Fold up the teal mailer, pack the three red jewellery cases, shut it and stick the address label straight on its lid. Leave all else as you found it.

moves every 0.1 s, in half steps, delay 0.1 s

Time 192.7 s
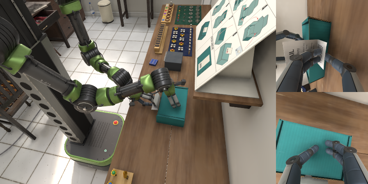C550 R536677377537592487502485401016t500483645i512517647m488517646e432644364 L509688385584547475455588514005t500512644i512490645m488490645e415656462

R430506518 Lt500505501i500495501m500495501
R430506518 Li500496501
R461500515t500496501 Lt500504501m500497501
R515488508
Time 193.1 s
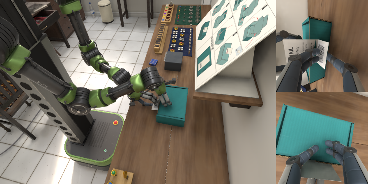C550 R525677380537592486502485401017t500483645i512517647m488517646e422648365 L509687384585547475455588514014t500517645i512486646m488486646e415656462

R570480496
R606480485t500499501
R607492480t500502500 Lt500499500
R584506481
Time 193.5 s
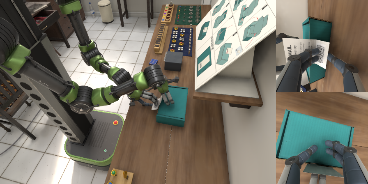C550 R532675380536592486502485401020t500479646i512517647m488517646e429645365 L509687384585547475455588514017t500519646i512485646m488484647e415656462

R547514489t500502499
R508510498 Lt500499500
R471506509
R444506516 Lt500499500
